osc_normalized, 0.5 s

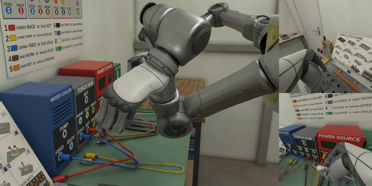R 634 -257 236, -6 60 -80, 100 6 -3, 0, tips 17 39 134, 18 63 135, 7 49 67, -11 47 60. L 506 444 295, 37 -20 -91, -43 -90 3, 16, tips 15 -28 134, 16 -74 135, 7 -47 80, -11 -44 71. Base. Camera 336 927 507, 22 -94 -27, -97 -23 0

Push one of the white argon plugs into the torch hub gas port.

[0.014, 0.035, 0.000, 0.001, -0.001, -0.056, 0.99, -0.022, -0.116, 0.081, -0.027, 0.106, 0.084, 0.000, 0.006, -0.009, 0.000, 0.007, -0.005, 0.000, -0.003, 0.001, 0.000, 0.000, 0.000, 0.68, 0.000, 0.000, 0.000, 0.000, 0.000, 0.000, 0.000, 0.000, 0.000, 0.000, 0.000, 0.000, 0.000, 0.000, 0.000]
